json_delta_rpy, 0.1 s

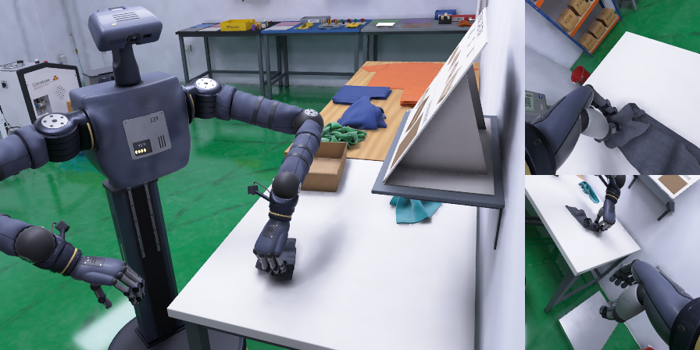R 452 -259 907, 9 15 -98, 49 85 17, 52, tips 15 13 125, 21 80 125, 4 80 125, -13 81 122, -27 83 109. L 506 113 834, -4 16 -99, -27 95 17, 6, tips 15 -30 125, 21 -51 126, 4 -51 126, -13 -47 122, -27 -49 109. Base. Camera 1333 -475 1575, -74 52 -42, 60 79 -8

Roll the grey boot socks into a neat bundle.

{"right": {"grip": 0.54}, "left": {"position": {"x": -1.1, "y": 1.0, "z": 3.0}, "rotation": {"roll": -2.7, "pitch": -1.0, "yaw": 0.7}, "grip": 0.00}}
